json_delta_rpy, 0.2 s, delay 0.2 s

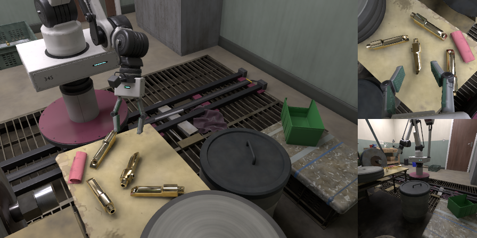R 683 -7 658, 37 -33 -87, -66 -75 0, 58. Base. Camera 1294 -224 1223, -64 42 -64, 55 84 -1

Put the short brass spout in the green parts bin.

{"arm": {"position": {"x": 0.1, "y": 0.0, "z": -14.1}}}
